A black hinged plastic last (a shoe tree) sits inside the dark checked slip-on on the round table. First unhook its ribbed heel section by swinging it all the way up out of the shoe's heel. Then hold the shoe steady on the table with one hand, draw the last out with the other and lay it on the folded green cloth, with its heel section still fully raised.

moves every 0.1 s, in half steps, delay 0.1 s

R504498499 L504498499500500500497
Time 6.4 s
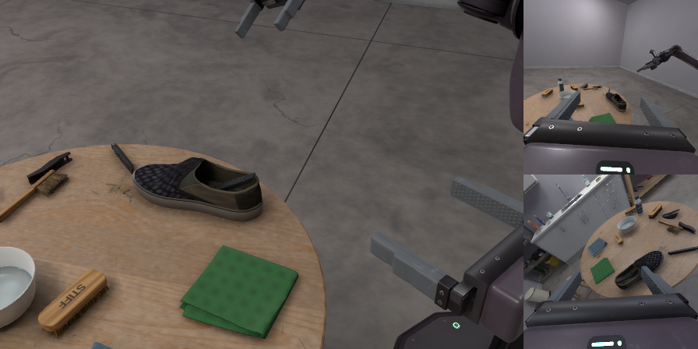C538 R496596482452550428438539568110e601585528 L536584344437507577577499563110e651606297

R498504499501502498500 L502504506
R489512497505506494500 L499512517497498497489
R473524493507512489500 L494524537494494493500
R459536489512516484500 L491536555491492490490
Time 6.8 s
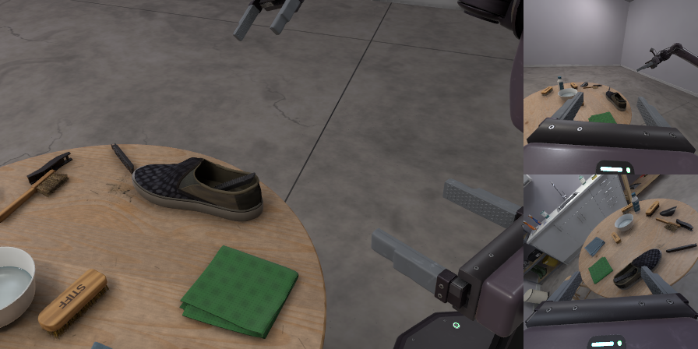C538 R494599482452553430442540571110e600585528 L535586347436510576576499564099e651606298

R453546489515520481500 L489548568488492487500
R450550488515522479500 L487556577487490483490
R449548488515522479500e434480503 L487556583487490483500
R450548488515522479500e427480499 L487556583485490484490
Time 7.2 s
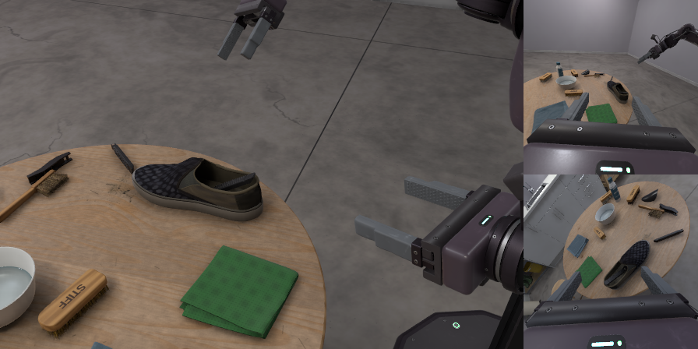C538 R483609479452567444460540582110e590580530 L532597363433524570571497570079e647609300

R450548488515522479500 L487558583485490484500
R451548489517520480500 L486558581485490484490
R453546489517520480500 L488558581485488484500
R452546487515522479500 L488556581485488484490
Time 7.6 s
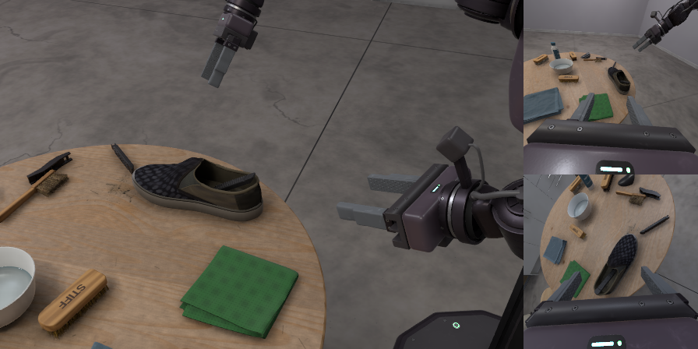C538 R471621477456581460480534592110e573574529 L528610382432540561565496576059e636614305

R452546487515522479500 L488556581485490484500
R452546487517522480500 L488556581485490484490e430516554
R455546488517522478500 L488556581487488483500e431516562
R455544488515522479500 L488556581487488483492e432510566
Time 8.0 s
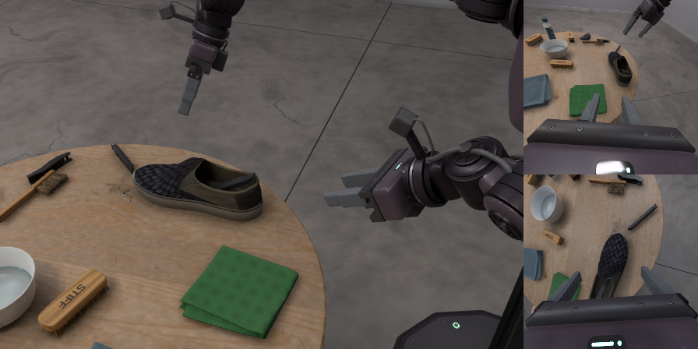C538 R459632474466591478501524597110e553569522 L525623400433555550559497581039e621617314

R455544488515520481500 L489552576485490486500
R454544486515520481500 L491546569488492487497
R456544486515522479500 L495536554491494490500
R457542488515520481500 L498524534494494493500
